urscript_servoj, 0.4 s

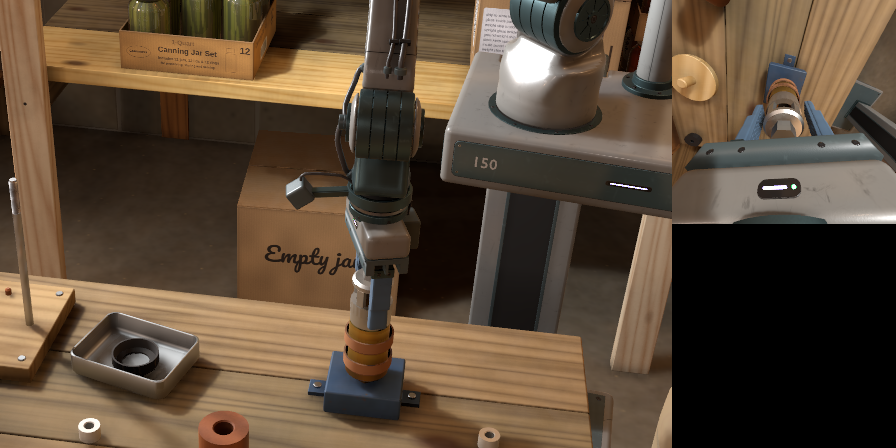R joints 41 44 34 102 -34 45 -105, 556 -145 139, 0 0 -100, -90 -43 0, 57. Torso joints 588. Base. Camera 1580 41 879, -83 -19 -52, -25 97 5
servoj([0.7148, 0.7664, 0.5918, 1.7831, -0.5893, 0.7771, -1.8357])
rq_move(122)
set_torso([0.588])
set_base([0.000, 0.000, 0.0000])

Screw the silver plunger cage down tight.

servoj([0.8125, 0.8215, 0.7390, 1.7835, -0.7355, 0.8322, -2.4088])
